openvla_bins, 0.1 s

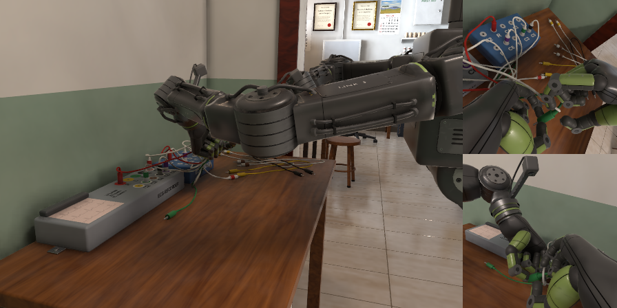R 8 -43 957, -39 90 -22, -92 -37 10, 14, tips 17 26 107, 17 66 108, 6 43 74, -10 40 66, -21 39 60. L 7 -14 953, 84 47 26, 42 -27 -87, 1, tips 18 -34 106, 21 -55 109, 6 -45 63, -10 -43 56, -22 -41 51. Base. Camera 333, 1 -97 -23

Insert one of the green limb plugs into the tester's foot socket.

126 131 128 129 128 126 32 128 130 128 128 128 128 128 128 128 128 128 128 128 128 128 128 128 128 128 128 128 2 128 128 128 128 128 128 128 128 128 128 128 128 128 128 128 128 128 128
